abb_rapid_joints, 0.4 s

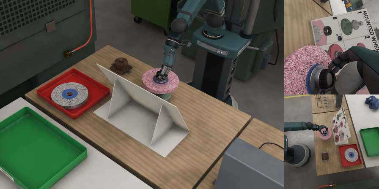R joints -5 27 82 28 -32, 724 54 136, 19 -30 -93, 87 50 2, 54, tips 15 12 124, 21 81 125, 4 81 125. Torso joints 471. Base. Camera 1902 752 1180, -62 -43 -65, -59 81 4
MoveAbsJ [-5.1,27.4,82.5,27.5,-31.5], vmax, fine, tool0;
g_MoveTo 53.5;
Set_thumb [14.9,12.2,124.3];
Set_index [21.2,80.8,125.5];
Set_middle [4.3,80.6,125.0];
Set_torso [471.1];
Set_base [0.0,0.0,0.0];

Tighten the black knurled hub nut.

MoveAbsJ [-5.6,26.5,84.6,24.8,-38.9], vmax, fine, tool0;
Set_thumb [15.4,12.5,124.3];
Set_index [21.1,81.1,125.5];
Set_middle [4.3,80.8,125.0];
